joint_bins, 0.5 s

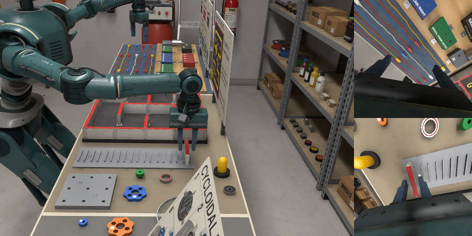R joints 83 41 -80 53 -97 91 -79, 593 -380 900, 0 0 -100, -100 1 0, 29. L joints 100 81 -81 103 -84 109 -122, 386 438 1037, 0 0 -100, 57 -82 0, 110. Torso joints 357. Base. Camera 532 -1289 1448, 3 89 -45, 100 -2 3

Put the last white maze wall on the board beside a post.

124 127 127 126 127 123 127 67 128 128 128 128 128 128 128 255 128 128 128 128
